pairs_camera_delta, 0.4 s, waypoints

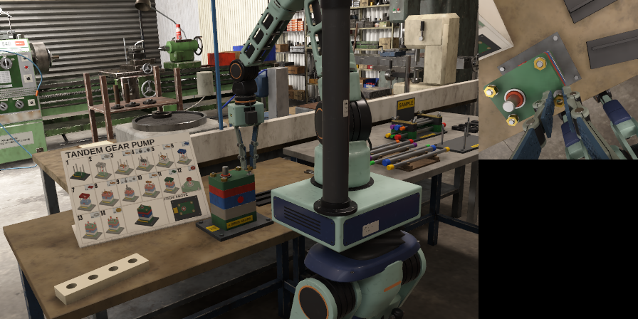R 28 8 1441, 5 96 27, 93 -14 33, 16. Base. Camera 608, -5 -96 -27

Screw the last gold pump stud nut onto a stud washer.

position x=+0 y=+1 z=+2 rotation rx=+0.2 ry=+0.1 rz=+0.1 grip=-4 | base forward=+0 left=+0 turn_left=+0.0
